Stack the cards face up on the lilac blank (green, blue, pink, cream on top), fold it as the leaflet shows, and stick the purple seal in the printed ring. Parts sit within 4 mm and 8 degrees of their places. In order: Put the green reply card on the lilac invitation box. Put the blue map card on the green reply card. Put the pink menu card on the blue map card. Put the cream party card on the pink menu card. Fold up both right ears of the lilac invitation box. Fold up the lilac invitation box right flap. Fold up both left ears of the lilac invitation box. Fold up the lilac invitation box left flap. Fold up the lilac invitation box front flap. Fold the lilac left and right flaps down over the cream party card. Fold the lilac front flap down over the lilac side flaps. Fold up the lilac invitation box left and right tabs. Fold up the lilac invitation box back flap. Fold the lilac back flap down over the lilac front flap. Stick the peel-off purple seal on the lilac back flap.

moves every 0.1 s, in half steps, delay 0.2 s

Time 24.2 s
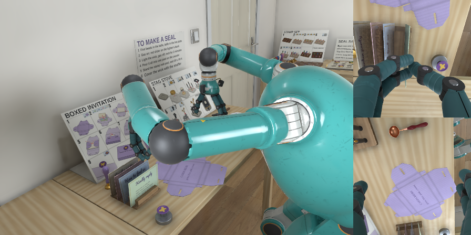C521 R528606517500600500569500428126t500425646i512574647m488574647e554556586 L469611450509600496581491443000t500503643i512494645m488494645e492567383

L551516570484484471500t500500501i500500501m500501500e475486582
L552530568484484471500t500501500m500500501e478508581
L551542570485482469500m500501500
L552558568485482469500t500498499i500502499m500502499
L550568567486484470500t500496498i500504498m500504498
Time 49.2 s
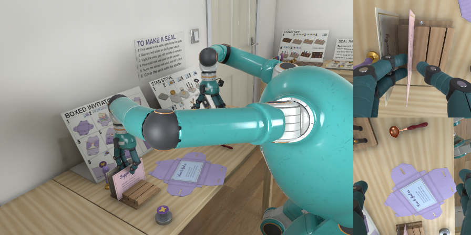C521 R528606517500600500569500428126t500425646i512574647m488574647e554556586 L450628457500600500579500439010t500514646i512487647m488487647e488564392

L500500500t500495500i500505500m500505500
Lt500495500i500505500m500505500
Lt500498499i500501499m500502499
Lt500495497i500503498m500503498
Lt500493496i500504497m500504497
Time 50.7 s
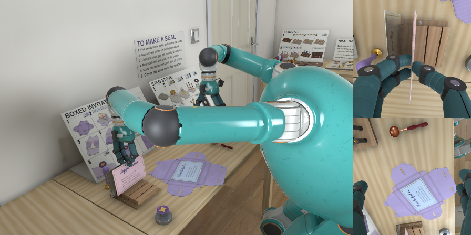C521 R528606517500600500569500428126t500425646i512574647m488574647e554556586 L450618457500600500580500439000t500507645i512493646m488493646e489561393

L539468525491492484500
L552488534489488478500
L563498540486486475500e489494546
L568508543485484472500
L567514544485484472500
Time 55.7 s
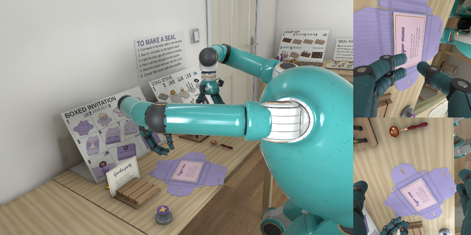C521 R528605517500600500569500428126t500425646i512574647m488574647e554556586 L483626489562576479572435477014t500516645i512485646m488485646e484575438

L475486457515514524500
L473494452514514525500
L469494452515514528500
L471494453515514528500
L472494451516514526500
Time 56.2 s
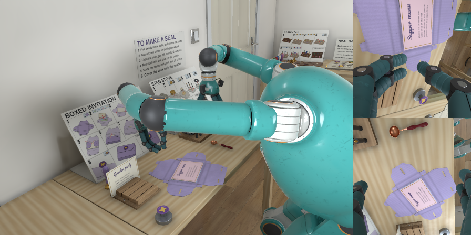C521 R528606517500600500569500428126t500425646i512574647m488574647e554556586 L476620478541590483581456461014t500516645i512485646m488485646e483565422

L472494451516514526500
L472496451515514528500
L473496452515516528500e521482430
L474496455514514525500
L478496464512510520500
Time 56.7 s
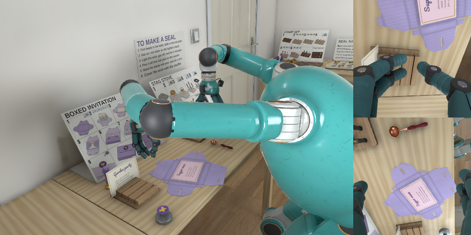C521 R528606517500600500569500428126t500425646i512574647m488574647e554556586 L467619465514599493583485446014t500516645i512485646m488485646e486561401

L484500474509508514500
L491500486
L496500495501502503500
hold
hold
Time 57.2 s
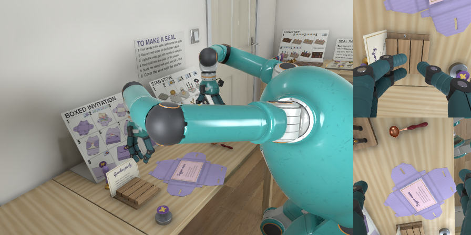C521 R528606517500600500569500428126t500425646i512574647m488574647e554556586 L462619458500600501579500439014t500516645i512485646m488485646e491559388

L474502507
L446506512498498499500
L428508516
L423510518
L439514513500500500500
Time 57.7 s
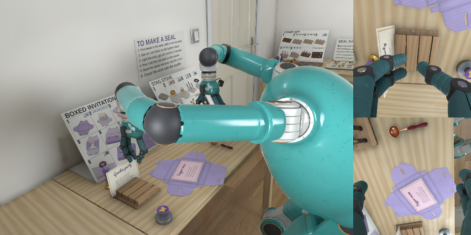C521 R528606517500600500569500428126t500425646i512574647m488574647e554556586 L455619459500600500579500439014t500516645i512485646m488485646e489560391

L460520508
L479528505
L493532501e497504505
L501528498e502500496
L506520497e503504490
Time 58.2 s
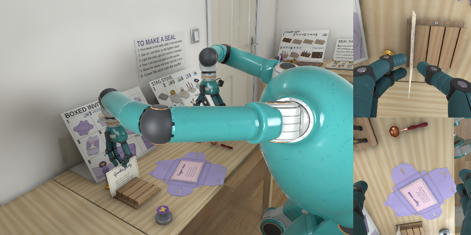C521 R528606517500600500569500428126t500425646i512574647m488574647e554556586 L442625462501600500579499439014t500516645i512485646m488485646e485564401

L505512498e502504492
Le500508496
hold
hold
hold
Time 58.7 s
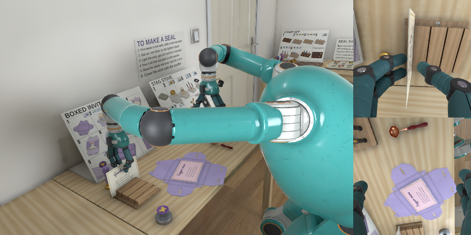C521 R528606517500600500569500428126t500425646i512574647m488574647e554556586 L443629461500600500579500439014t500516645i512485646m488485646e486565400

Lt500495500i500504500m500504500
hold
Lt500495500i500504500m500504500
Lt500495500i500504500m500504500
Lt500495500i500504500m500504500
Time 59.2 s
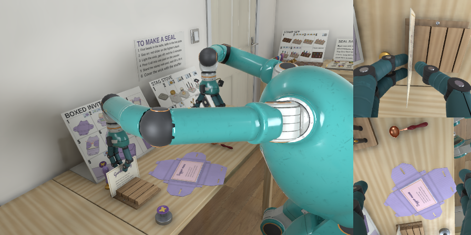C521 R528606517500600500569500428126t500425646i512574647m488574647e554556586 L443629461500600500579500439007t500512645i512488646m488488646e486565400

Lt500495500i500504500m500504500
Lt500497500i500505500m500505500
Li500501500m500501500
Lt500495497i500502498m500503498
Lt500493496i500504497m500504497
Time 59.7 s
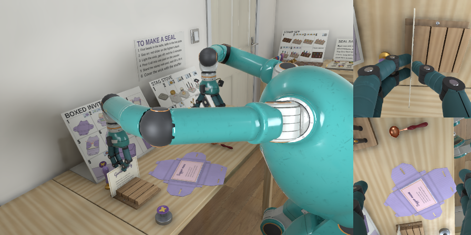C521 R528606517500600500569500428126t500425646i512574647m488574647e554556586 L443628461500600500579500439000t500507646i512492647m488492647e486565400

hold
L500494500i500505498m500505498
L500482500
L500470500
L500464500
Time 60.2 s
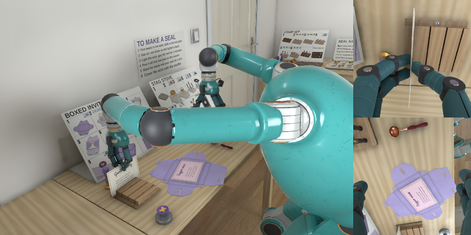C521 R528606517500600500569500428126t500425646i512574647m488574647e554556586 L443628461500600500579500439000t500506645i512492646m488492646e486565400

L502454501
L504440502499498497500
L517444507497496494500e502474513
L535462516493494487500e500478521
L552480525490490481500e495490531
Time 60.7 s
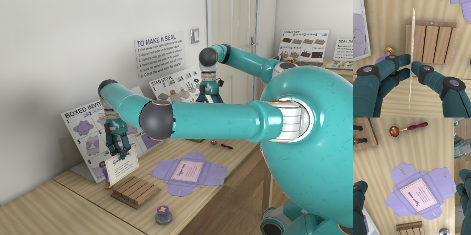C521 R528606517500600500569500428126t500425646i512574647m488574647e554556586 L444615462501600499580499440000t500506645i512492646m488492646e486561400

L566492533488486476500e494494537
L576504536485486472500
L579512535485486472500
L579518535485484472500
L579530535486484470500
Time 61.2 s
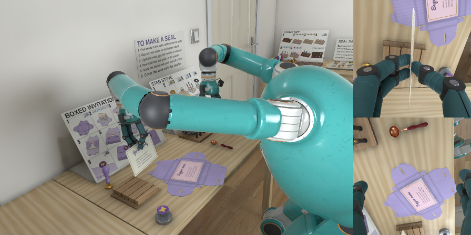C521 R528606517500600500569500428126t500425646i512574647m488574647e554556586 L461612469522597490583476450000t500506645i512492646m488492646e485558409

L578542537485484472500
L576552536485484472500
L575556533487486473500
L572558531489486474500e496540529
L560552527489488478500
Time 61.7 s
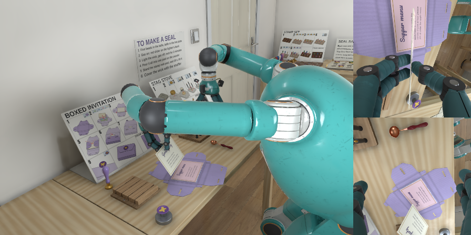C521 R528606517500600500569500428126t500425646i512574647m488574647e554556586 L486623480551584482578446469000t500506645i512492646m488492646e482568420

L548540521491490482500
L529524513497494489500
L511510506
hold
L500500500
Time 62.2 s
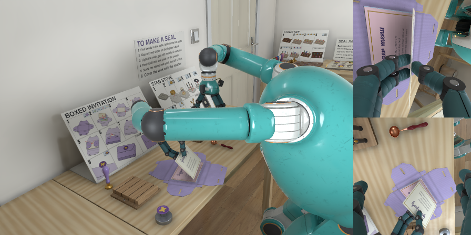C521 R528606517500600500569500428126t500425646i512574647m488574647e554556586 L497632485563575481572434479000t500506645i512492646m488492646e482575425

hold
L502504501498500499500
L505512503496504495500
L507516504496506495500
L505512503
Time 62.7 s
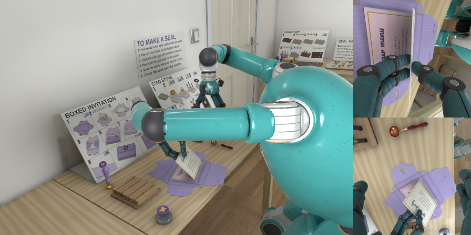C521 R528606517500600500569500428126t500425646i512574647m488574647e554556586 L497633485563575481572434479000t500506645i512492646m488492646e482575426

L497510501
L492512503
L487516502
L486520504
L486522504
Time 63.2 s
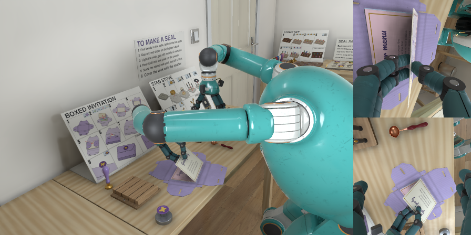C521 R528606517500600500569500428126t500425646i512574647m488574647e554556586 L497636486564574478570432478000t500506645i512492646m488492646e482578429

L489524503
L492524503
L495522502
L497516501
hold
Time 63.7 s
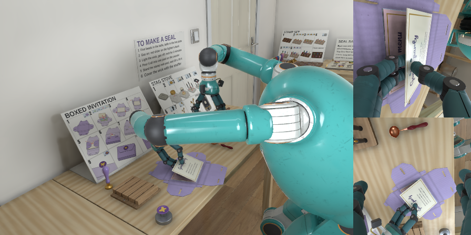C521 R528606517500600500569500428126t500425646i512574647m488574647e554556586 L494643486564573478570432478000t500506645i512491646m488491647e483582431

Lt500497499i500503499m500504499
Lt500500501i500501500m500501500
Lt500502500i500499500m500499500
Lt500503499i500497499m500498499
Lt500504499i500496499m500496499
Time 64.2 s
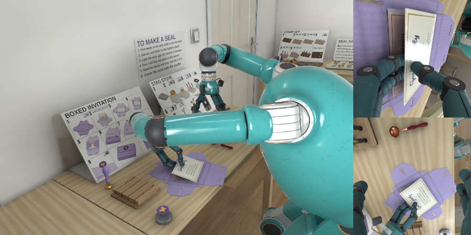C521 R528606517500600500569500428126t500425646i512574647m488574647e554556586 L494644486564573478570432478000t500507645i512490647m488490647e483583432

Lt500507500i500495500m500495500
Li500498500m500497500
hold
L495500502m500501500
L481500506
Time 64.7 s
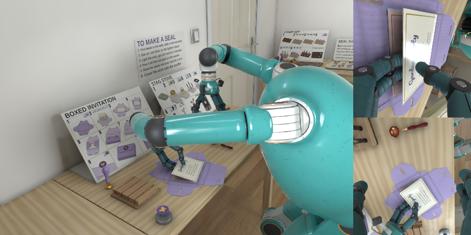C521 R528606517500600500569500428126t500425646i512574647m488574647e554556586 L493644486564574478570432478012t500514645i512486646m488485647e483583432

L470498509498500499500
L460496511
L469486508501500503500t500506501i500494501m500494500e504488518
L487470500506498506500e495472488
L502470492513496509500i500495500
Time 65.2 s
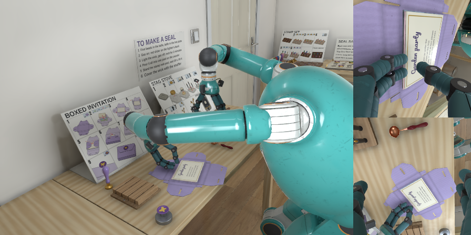C521 R528606517500600500569500428126t500425646i512574647m488574647e554556586 L487643488564573478570432479012t500515645i512486646m488486647e484584437

L510484485519494515500t500502500
L514496482525492518500
L516498479526490518500
L517498477528490519500
L516498479529490522500
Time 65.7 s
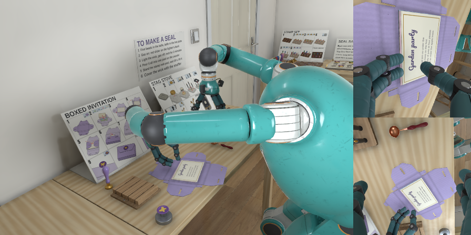C521 R528606517500600500569500428126t500425646i512574647m488574647e554556586 L488639486555583494579445472024t500521646i512480646m488480647e482577423

L517500480529490522500
L518500478528490519500
L517500477528492519500
L516500479527492521500
L517500480527490521500e533480425
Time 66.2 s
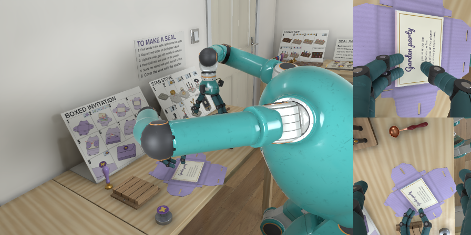C521 R528606517500600500569500428126t500425646i512574647m488574647e554556586 L492639481536591522591471469024t500521646i512480646m488480647e485573398

L517500480530490520500
L516500479528492519500
L516502479525492518500
L513506484521492516500
L510514489515496510500
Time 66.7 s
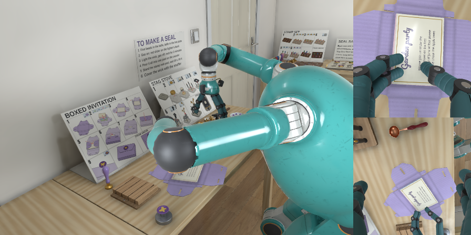C521 R528606517500600500569500428126t500425646i512574647m488574647e554556586 L496639475514586549597500474024t500521646i512480646m488480647e497569375

L506516494509498505500
hold
hold
hold
R497520492503492504500t500508500i500492500m500492500
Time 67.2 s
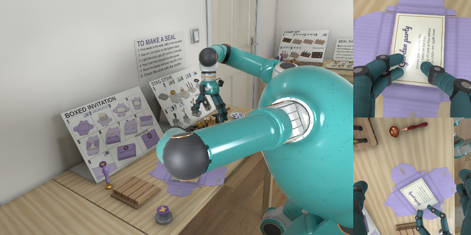C521 R528606517500600500569500428126t500425646i512574647m488574647e554556586 L498641474508583556597507477024t500521646i512480646m488480647e500569370

R496542482505482507500t500512500i500488500m500488500
R495560475506474510500t500511500i500489500m500489500
R495568470507470513500t500508499i500489499m500490499
R496576469507466513500t500507500i500489500m500489500
R494576468507466513500t500506500i500489500m500489500
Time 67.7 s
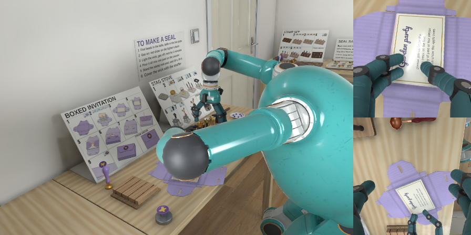C521 R527616513494600503579507439107t500437646i512561647m488561647e550560584 L498641474508583556597506477024t500521646i512480646m488480647e500569370

R494576469509468514500t500506500i500488500m500488500
R495574470509468514500t500507500i500488500m500489500
R496572478506476510500t500508500i500488500m500488500
R499570486503484506500t500508500i500488500m500488500
R498556495t500509500i500488500m500488500
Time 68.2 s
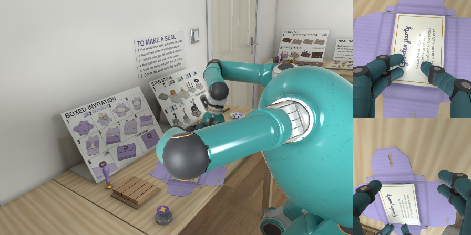C521 R525636505481598507592520467079t500447646i512543647m488544647e542572576 L498641474508583556597506476024t500521646i512480646m488480647e500569370

R499542497t500509500i500488500m500488500
R500528500t500509500i500489500m500488500
R500518500t500511500i500495500m500495500
Rt500512499i500496500m500496500
R495512504t500512500
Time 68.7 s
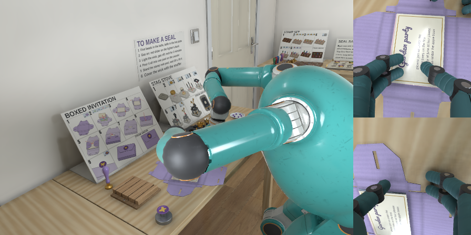C521 R525647503479598507593522471048t500461646i512526646m488526646e540581573 L498641474508583556597507476024t500521646i512480646m488480647e500569370

Rt500503499i500498500m500497500
Rt500509497i500491498m500490498
Rt500517494i500485496m500485496
Rt500518494i500486496m500486496
Rt500509497i500494499m500495499 L500502500
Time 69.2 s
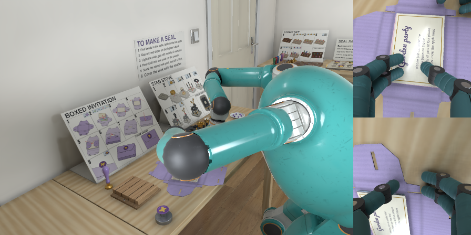C521 R525648503479598507593522471025t500476644i512518644m488518644e540581574 L498641474508583556597506476024t500521646i512480646m488480647e500569370

Rt500490505i500512504m500512504 L504518502500502500500
Ri500514505 L504534505500504500500
Rm500512503 L501534503
R500502500i500510503m500510503 L500524500
R494500499i500511503m500510503 L504522497
